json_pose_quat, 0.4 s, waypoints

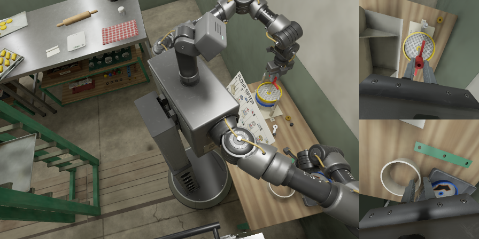R 334 -399 95, 0 0 -100, 96 26 0, 22. L 525 8 257, 1 0 -100, 97 -26 0, 21. Base. Camera -109 -432 1154, 10 48 -87, 87 -46 -15
{"right": {"position": [0.334, -0.399, 0.095], "rotation": [0.000, 0.607, 0.795, 0.002], "gripper": 0.022}, "left": {"position": [0.525, 0.008, 0.257], "rotation": [0.000, 0.793, 0.609, 0.003], "gripper": 0.021}, "base": [0.000, 0.000, 0.000]}

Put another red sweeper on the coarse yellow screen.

{"right": {"position": [0.335, -0.399, 0.056], "rotation": [0.000, 0.607, 0.795, 0.001]}, "left": {"position": [0.526, 0.008, 0.242], "gripper": 0.000}}
